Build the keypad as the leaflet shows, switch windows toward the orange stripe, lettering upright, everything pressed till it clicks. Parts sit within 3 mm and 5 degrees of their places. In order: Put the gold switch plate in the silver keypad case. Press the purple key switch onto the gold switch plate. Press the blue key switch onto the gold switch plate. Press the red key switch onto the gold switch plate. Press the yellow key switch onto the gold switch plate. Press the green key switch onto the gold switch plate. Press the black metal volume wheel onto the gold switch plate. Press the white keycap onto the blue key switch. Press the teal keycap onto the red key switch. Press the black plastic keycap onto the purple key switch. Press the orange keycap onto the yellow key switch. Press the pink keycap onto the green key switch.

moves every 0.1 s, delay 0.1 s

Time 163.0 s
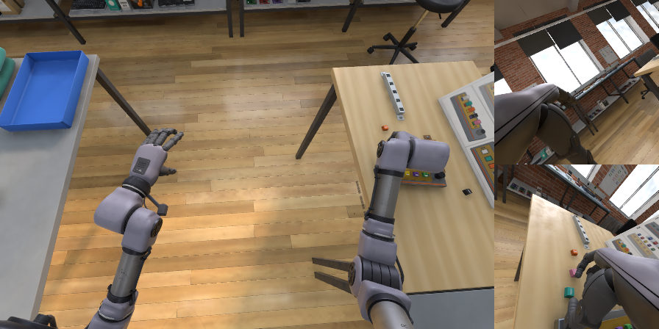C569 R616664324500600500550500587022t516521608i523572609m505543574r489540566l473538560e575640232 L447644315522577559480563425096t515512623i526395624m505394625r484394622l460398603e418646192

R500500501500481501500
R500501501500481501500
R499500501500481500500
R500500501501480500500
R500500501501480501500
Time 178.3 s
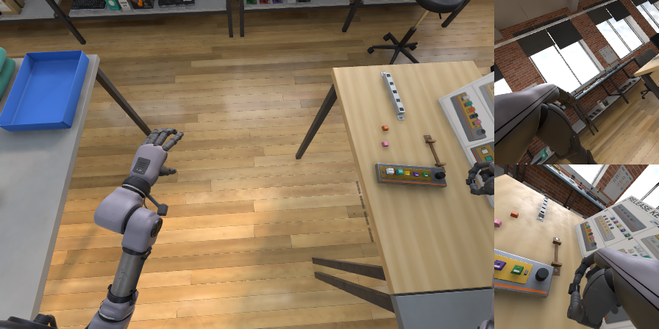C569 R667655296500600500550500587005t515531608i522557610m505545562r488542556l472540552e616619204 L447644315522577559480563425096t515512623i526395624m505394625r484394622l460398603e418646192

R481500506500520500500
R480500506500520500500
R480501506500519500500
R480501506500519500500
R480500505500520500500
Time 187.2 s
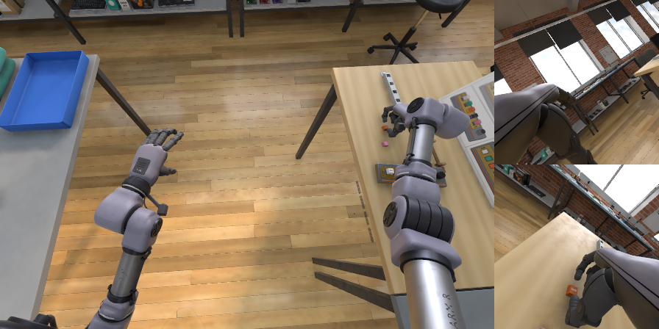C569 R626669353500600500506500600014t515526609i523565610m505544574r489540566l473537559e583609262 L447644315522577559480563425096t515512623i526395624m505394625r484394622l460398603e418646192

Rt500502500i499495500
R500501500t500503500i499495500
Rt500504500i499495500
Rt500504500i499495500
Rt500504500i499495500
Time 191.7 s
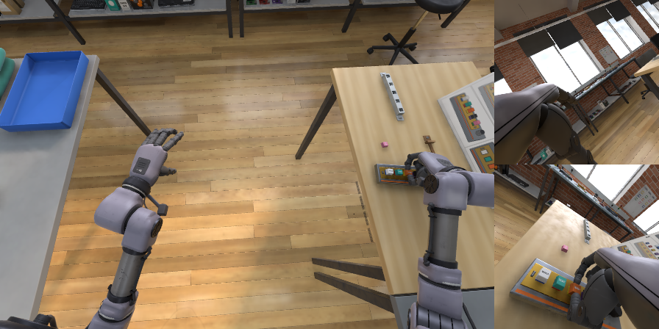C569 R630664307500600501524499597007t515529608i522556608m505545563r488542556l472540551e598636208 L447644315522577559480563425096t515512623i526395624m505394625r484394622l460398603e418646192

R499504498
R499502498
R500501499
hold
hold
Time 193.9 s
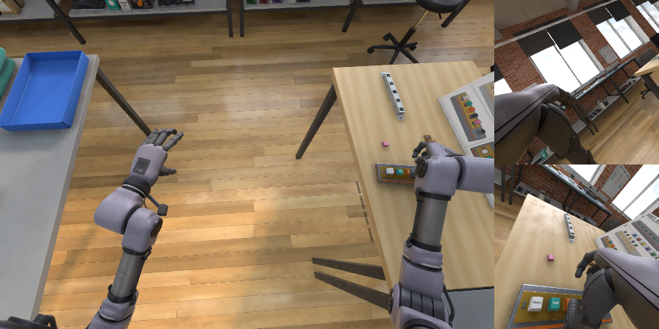C569 R629655312499600500556500583023t516520609i523572610m505543574r489540565l473538559e588638222 L447644315522577559480563425096t515512623i526395624m505394625r484394622l460398603e418646192

R495500517499520500500
R495500518499519500500
R494500518500519499500
R494502518500519499500
R494506518500519499500
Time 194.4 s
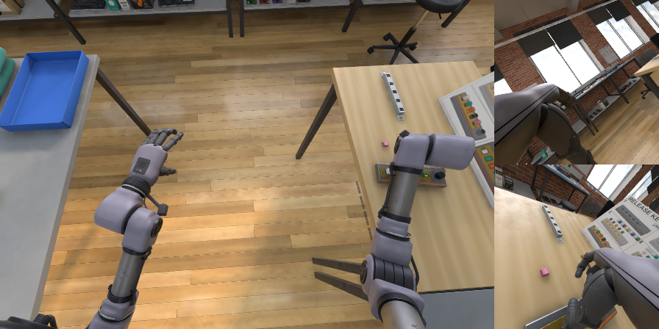C569 R626655320500600500581500559022t516521609i523572610m505543574r489540566l473538560e576637237 L447644315522577559480563425096t515512623i526395624m505394625r484394622l460398603e418646192

R495511518500519500500
R495514517500519500500
R496513515500519499500
R496512514500519499500
R496511513500519499500
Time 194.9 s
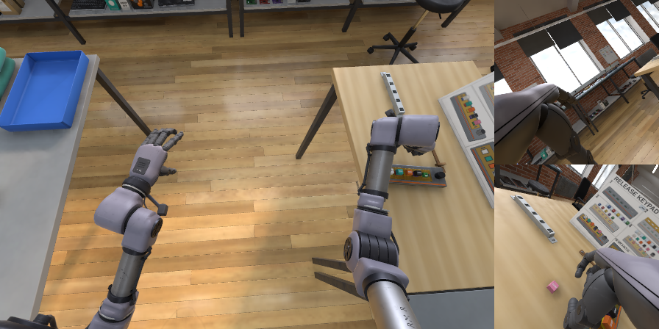C569 R624661329500600500596500528022t516521609i523572610m505543574r489540566l473538560e568631250 L447644315522577559480563425096t515512623i526395624m505394625r484394622l460398603e418646192

R497509511500519500500
R497507509500518500500
R498505507500516500500
R498504505500513500500
R499502502500508500500
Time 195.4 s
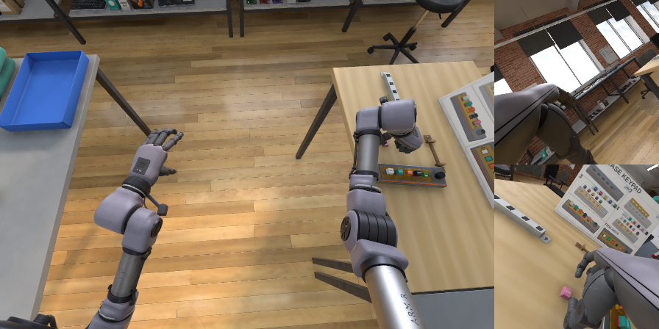C569 R622665334500600500600500497022t516521609i523572610m505543574r489540566l473538560e566622259 L447644315522577559480563425096t515512623i526395624m505394625r484394622l460398603e418646192

hold
hold
R501500500
hold
hold
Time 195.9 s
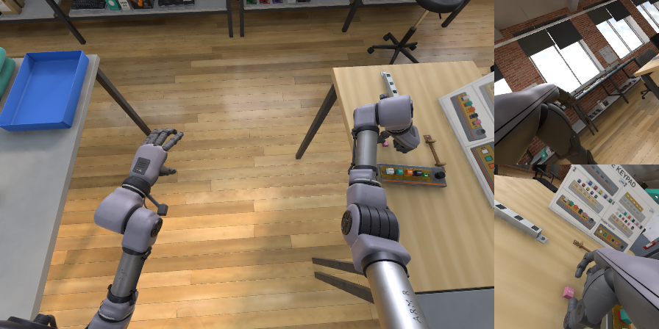C569 R622665334500600500600500492022t516521609i523572610m505543574r489540566l473538560e566621260 L447644315522577559480563425096t515512623i526395624m505394625r484394622l460398603e418646192

R500504500t500502500i500498500
R500508500t500505500i500495500
R500511500
R500510500i500495500
R500508500i500495500
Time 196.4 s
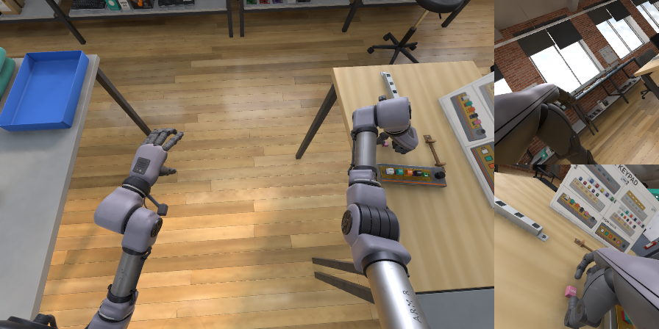C569 R622669334500600500600500492016t516525609i523568609m505543574r489540566l473538560e566621260 L447644315522577559480563425096t515512623i526395624m505394625r484394622l460398603e418646192

R500505500i500495500
Rt500502500i500495500
Rt500503500i500495500
Rt500504500i500495500
Rt500504500i500495500
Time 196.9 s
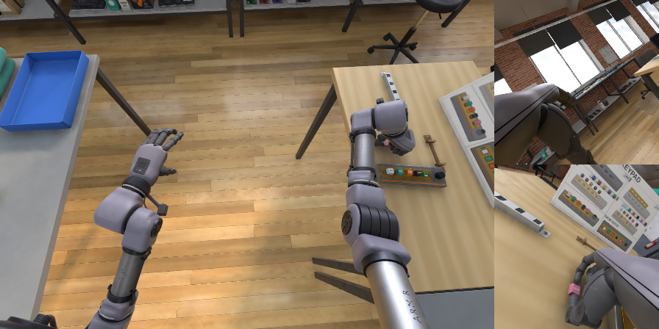C569 R622670334500600500600500493009t516528609i522560610m505543574r489540566l473538560e566621260 L447644315522577559480563425096t515512623i526395624m505394625r484394622l460398603e418646192

Rt500504500i500495500
Rt500501500i500497500
Rt500502498i500498498l500500499
Rt501505497i500495496m500500497r500501498l500500497
Rt501508496i500493495r500500497
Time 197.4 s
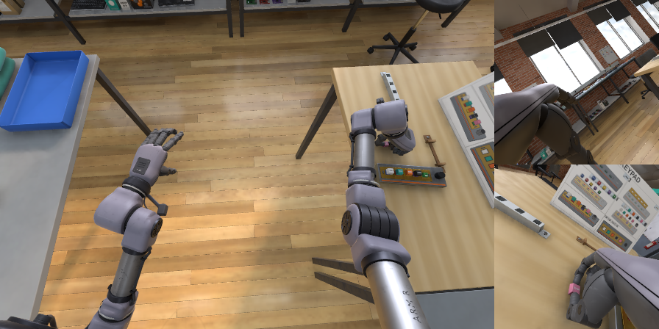C569 R622670334500600500600500493005t516530609i522557610m505543574r489540566l473538559e566621260 L447644315522577559480563425096t515512623i526395624m505394625r484394622l460398603e418646192

Rm500500497
Rt501509497i499491496m500500497r500500497l500500498
R500499500m500500497r500500497l500500498
R500497500m500500497l500500498
R500493500m500500497r500500497l500500498
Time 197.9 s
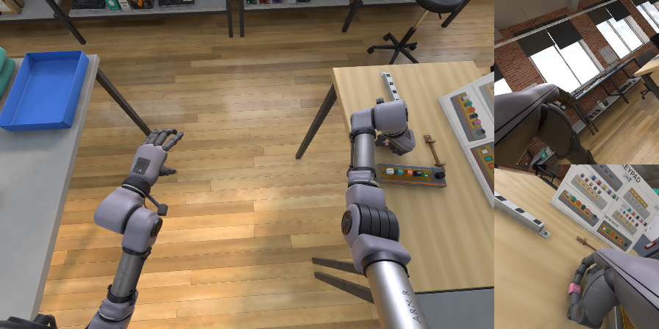C569 R622670334500600500600500493005t516530608i522556610m505544568r489540561l473538555e566621260 L447644315522577559480563425096t515512623i526395624m505394625r484394622l460398603e418646192

R499489500500501500500
R494482500500505500500m500500497r500501497l500501498
R488477500499510500500
R481473501499514500500
R475474501500517500500m500501498r500501499l500501498
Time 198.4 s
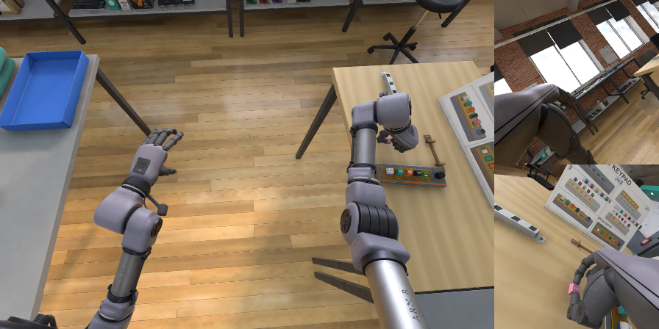C569 R619662334500600500599500483005t516530609i522556610m505544565r488541557l473539553e563618263 L447644315522577559480563425096t515512623i526395624m505394625r484394622l460398603e418646192

R472482500500519500500
R472492499499519500500
R477497500499517500500r500501499l500501499
R483499500499513500500
R491500500500508500500
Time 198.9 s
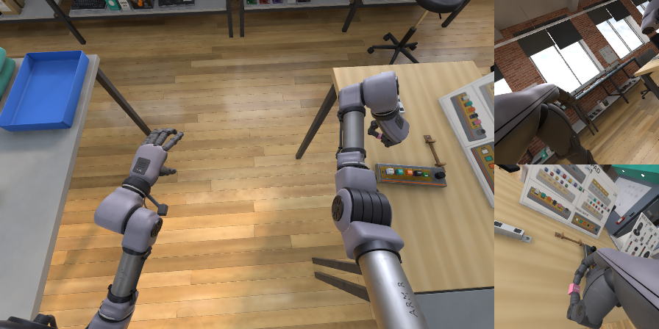C569 R607655334500600500589500454005t516530609i522556610m505545563r488542556l472540551e557611269 L447644315522577559480563425096t515512623i526395624m505394625r484394622l460398603e418646192

hold
hold
hold
hold
B502502497
B505506492
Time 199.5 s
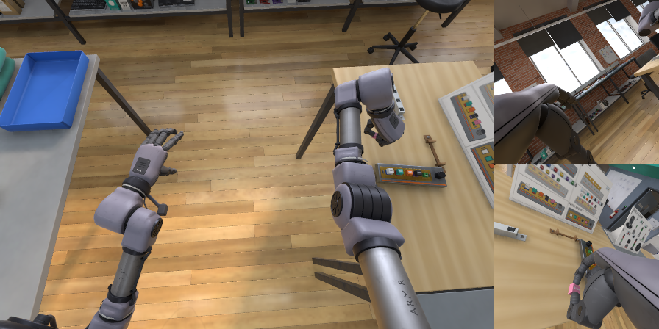C569 R605655334500600500587500450005t516530609i522556610m505545563r488543556l472540550e557610269 L447644315522577559480563425096t515512623i526395624m505394625r484394622l460398603e418646193

B509512485
B514517479
B518523472
B522527467
B525531461
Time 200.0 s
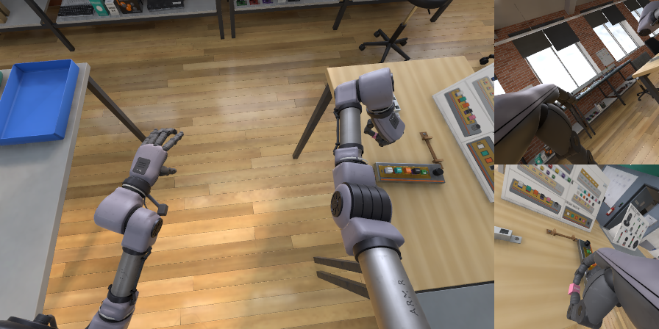C569 R605655334500600500587500450005t516530609i522556610m505545563r488543556l472540550e557610270 L447644315522577559480563425096t515512623i526395624m505394625r484394622l460398603e417646195

B529534457
B532538452
B536542447
B539546441
B542548438
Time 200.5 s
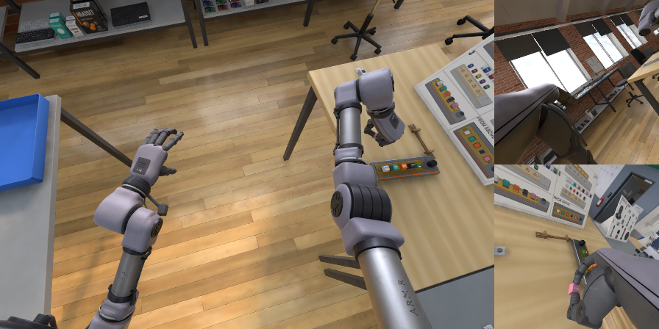C569 R605655334500600500587500450005t516530609i522556610m505545563r488543556l472540550e557610270 L447644315522577559480563425096t515512623i526395624m505394625r484394622l460398603e416646196

B545551434
B546552432
B548554430
R500500500499500500500 B549556428
B551558425
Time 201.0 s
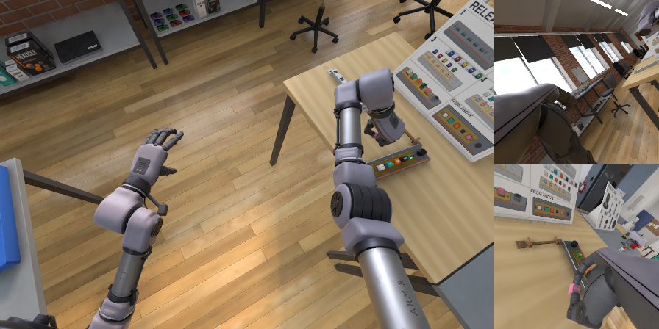C569 R605655334500600500587500450005t516530609i522556610m505545563r488543556l472540550e557610270 L447644315522577559480563425096t515512623i526395624m505394625r484394622l460398603e416646197

B552558424
B553559423
B552559424
B552559423
B550557426
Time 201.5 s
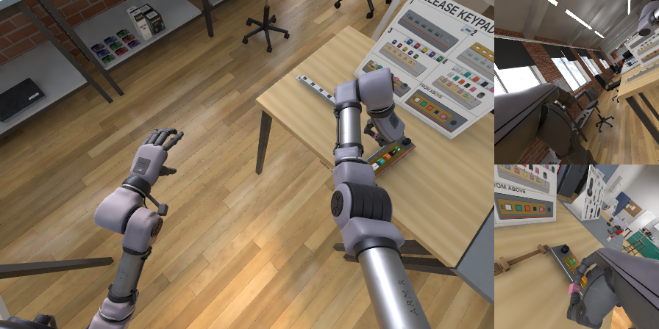C569 R605655334500600500587500450005t516530609i522556610m505545563r488543556l472540550e557610270 L447644315522577559480563425096t515512623i526395624m505394625r484394622l460398603e416646197

B550556427
B548554430
B546552432
B544550435
B541548439
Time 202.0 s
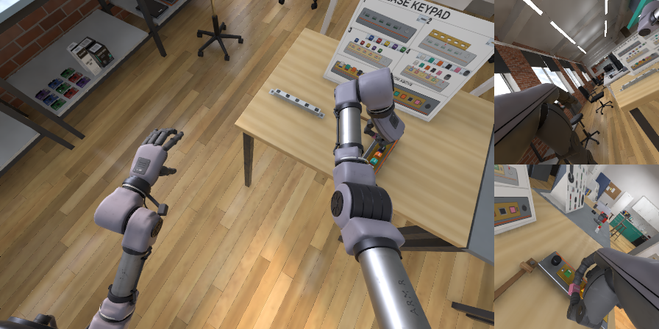C569 R605655334500600500587500450005t516530609i522556610m505545563r488543556l472540550e557610270 L447644315522577559480563425096t515512623i526395624m505394625r484394622l460398603e416646196

B538545443
B534541448
B531537453
B528534457
B524529464
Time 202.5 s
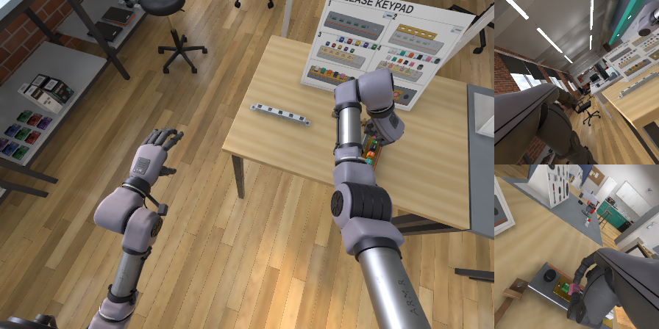C569 R605655334500600500587500450005t516530609i522556610m505545563r488543556l472540550e557610270 L447644315522577559480563425096t515512623i526395624m505394625r484394622l460398603e417646195

R501500499i499491494 B520524469
B516519475
B512515481
B508510488
B504505494
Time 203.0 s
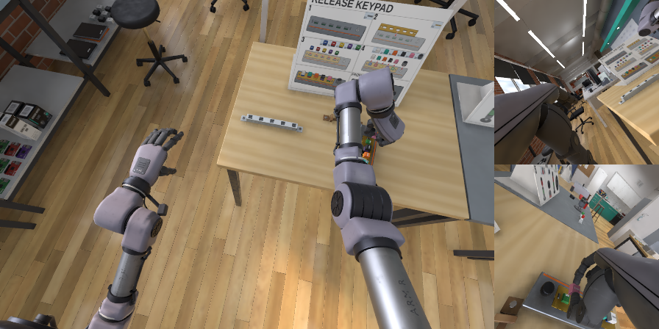C569 R605655334500600500587500450005t516530609i522556610m505545563r488543556l472540550e557610269 L447644315522577559480563425096t515512623i526395624m505394625r484394622l460398603e418646193

hold
hold
hold
hold
hold
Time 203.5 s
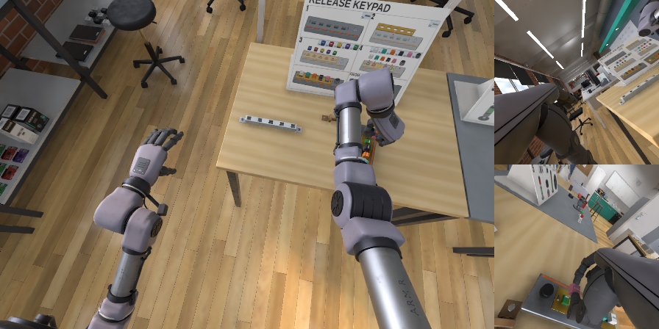C569 R605655334500600500587500450005t516530609i522556610m505545563r488543556l472540550e557610269 L447644315522577559480563425096t515512623i526395624m505394625r484394622l460398603e418646192

hold
R496507499
R493513498500501500500
R494512498
hold
hold
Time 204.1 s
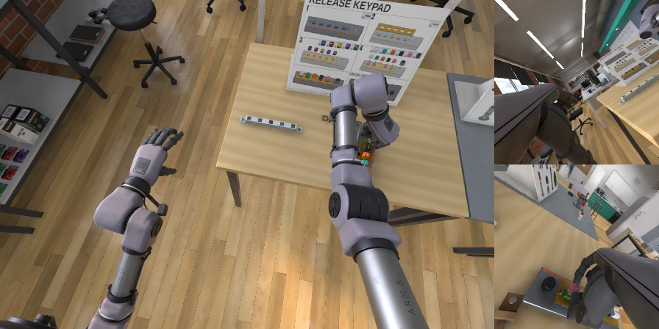C569 R603659333500600499586500449005t516530609i522556610m505545563r488543556l472540550e556611269 L447644315522577559480563425096t515512623i526395624m505394625r484394622l460398603e418646192

hold
R501503500500499500500
R502506499
R501507499500499500500
R500506499
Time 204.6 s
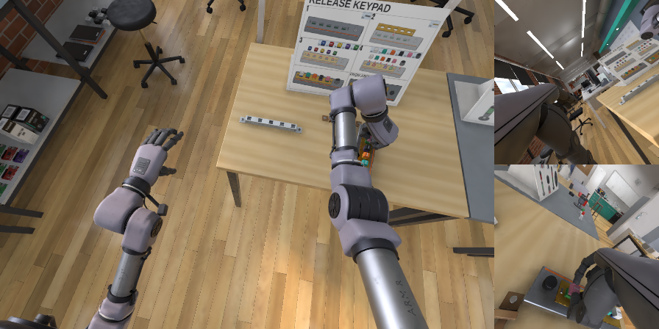C569 R604661333500600500587500450005t516530609i522556610m505545563r488543556l472540550e556612268 L447644315522577559480563425096t515512623i526395624m505394625r484394622l460398603e418646192

R500506500
R500506499
R500507499
R499509498
R499511497
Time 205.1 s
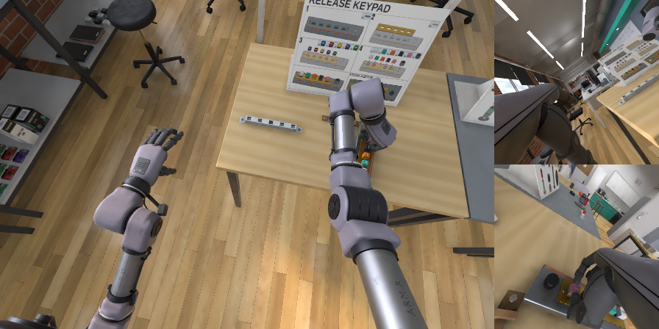C569 R604663333500600500587500450006t515529608i522556609m505545563r488543556l472540550e556612268 L447644315522577559480563425096t515512623i526395624m505394625r484394622l460398603e418646192

R498512497
R498511496
Ri499492497
R499508497
R499504498
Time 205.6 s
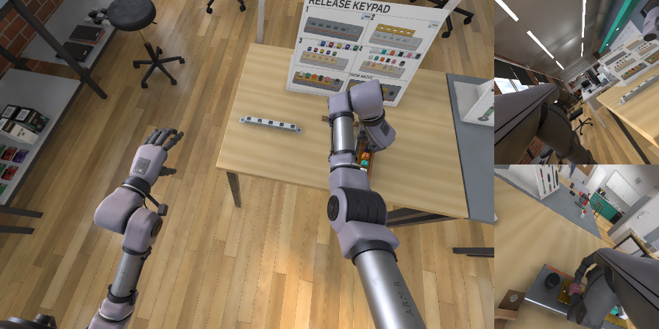C569 R604663333501600501587500450006t515529608i522556608m505545563r488543556l472540550e556613267 L447644315522577559480563425096t515512623i526395624m505394625r484394622l460398603e418646192

R499503498
R499502499
R499502499
hold
hold
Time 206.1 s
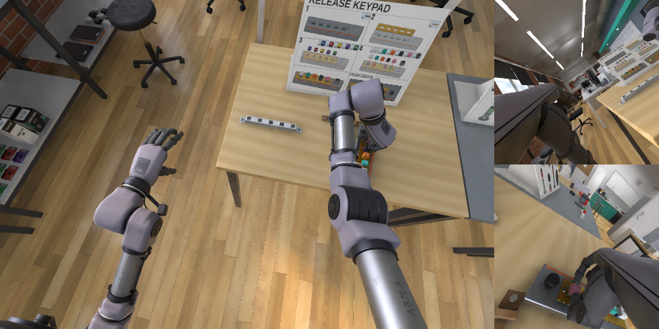C569 R604663333500600500587500450006t515529608i522556609m505545563r488543556l472540550e556612268 L447644315522577559480563425096t515512623i526395624m505394625r484394622l460398603e418646192

R499502499t501505498i500496498
R500501499t500500499i500499500
R500500499t500499500i500501500
R500499499t500499500
R500497499t500499500i500502500
R500494499t500498500i500502500
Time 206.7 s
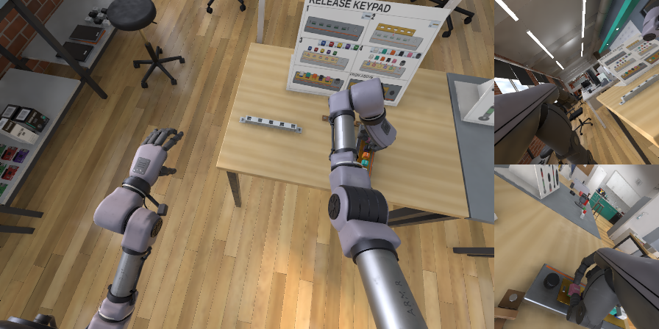C569 R604663333500600500587500450008t515528608i522557609m505545563r488543556l472540550e556612268 L447644315522577559480563425096t515512623i526395624m505394625r484394622l460398603e418646192

R500489500t500495500i501505500m500500501r500500501
R500486499t500493500i501511500m500499505r500498505l500499504
R501480490t500492500i501513500m500500506r500499505l501498506
R503477481t500491501i501513501m500500506r500499505l501498506
R503484483t500490505i501512503m500500506r500499505l500499505
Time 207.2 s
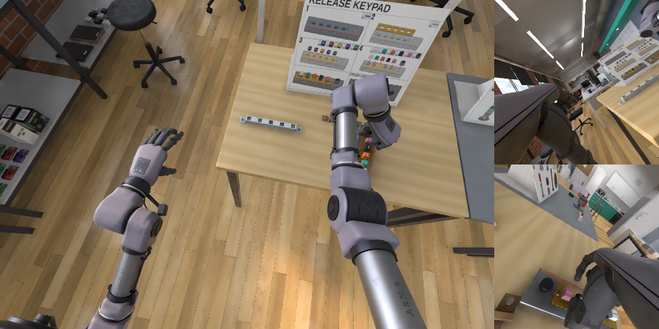C569 R604655330500600500587500451022t515519608i523569609m505544568r488541560l473538555e556617265 L447643315522577559480563425096t515512623i526395624m505394625r484394622l460398603e418646192

R501494493t500489510i501510507m500499505r500499505
Rt500493508i500507507l500500502
Rt500498503i500505505m500500502r500500502
R500499500
R500495500e500495500 L500496500e500495500
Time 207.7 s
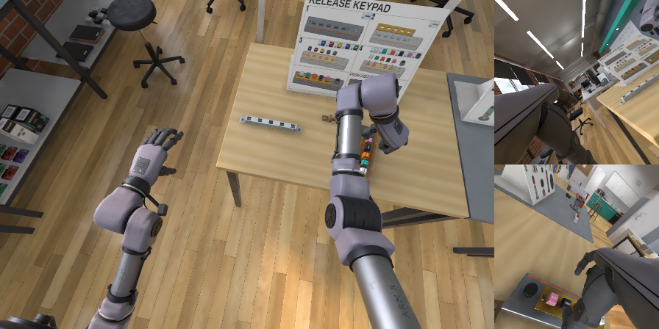C569 R604652327500600500587500450039t515509617i524583617m505543574r489540566l473538559e556618264 L447644315522577559480563425096t515512623i526395624m505394625r484394622l460398603e418646192

R500488500e500488500 L500488500e500488500
R500480501e500481500 L500479500e500481501
R500474500e500478501 L500474500e499479502
R500474500e500477501 L500475500e499479502
R500476500e500478500 L500476500e499478501
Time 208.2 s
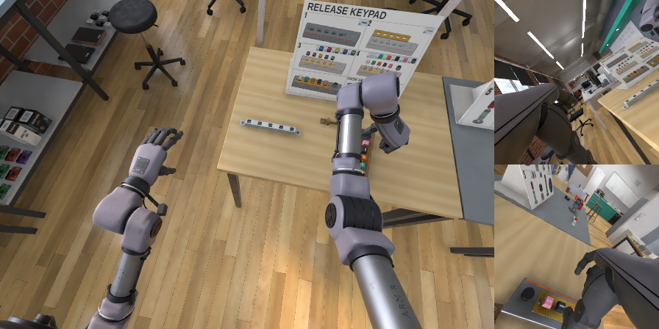C569 R604651327500600500587500451039t515509616i524583617m505544574r489540566l473538559e556616264 L447642315522577559480563425096t515512623i526395624m505394625r484394622l460398603e417645193

R500480500e500479500 L500478500e500478500
R500480500e500478500 L500479500e500478500
R500482500e500479499 L500482500e501478499
R500487500e500483499 L500488500e502481497
hold
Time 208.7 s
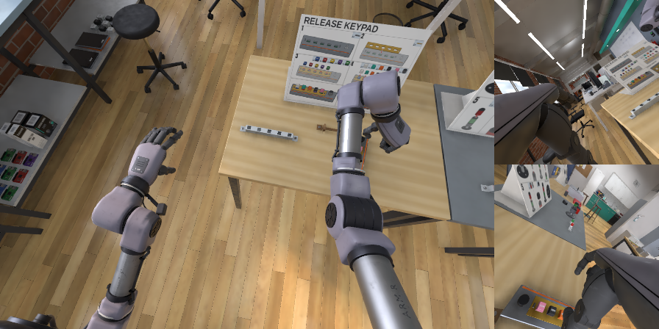C569 R604651328500600500587500450039t515509616i524583617m505544574r489540566l473538559e556617264 L447643315522577559480563425096t515512623i526395624m505394625r484394622l460398603e418645192

hold
hold
hold
hold
hold
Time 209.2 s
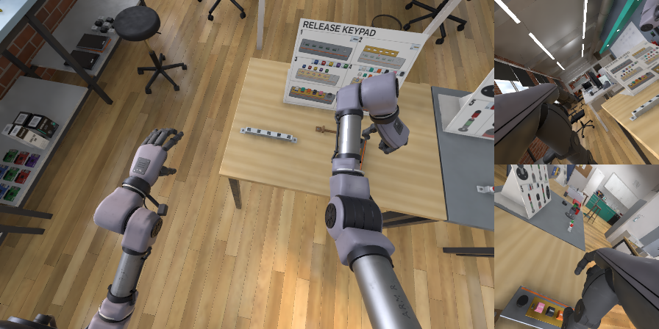C569 R604652327500600500587500450039t515509616i524583617m505544574r489540566l473538559e556618264 L447644315522577559480563425096t515512623i526395624m505394625r484394622l460398603e418646192

hold
hold
hold
hold
hold
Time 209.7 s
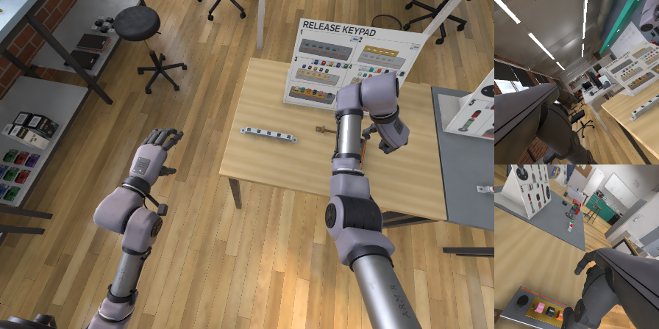C569 R604652328500600500587500450039t515509616i524583617m505544574r489540566l473538559e556618264 L447643315522577559480563425096t515512623i526395624m505394625r484394622l460398603e418646192

hold
hold
hold
hold
hold
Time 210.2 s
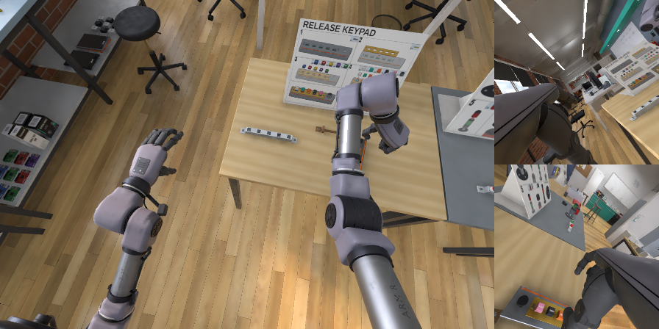C569 R604652328500600500587500450039t515509616i524583617m505544574r489540566l473538559e556618264 L447643315522577559480563425096t515512623i526395624m505394625r484394622l460398603e418646192

done
